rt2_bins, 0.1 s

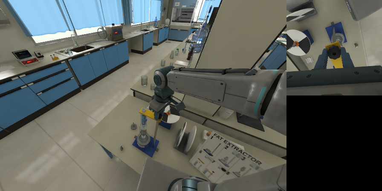R 306 201 439, -1 0 -100, -90 44 1, 31. Base. Camera 1 178 843, 70 25 -67, 34 -94 0

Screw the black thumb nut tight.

0 128 128 128 128 127 142 149 128 128 128
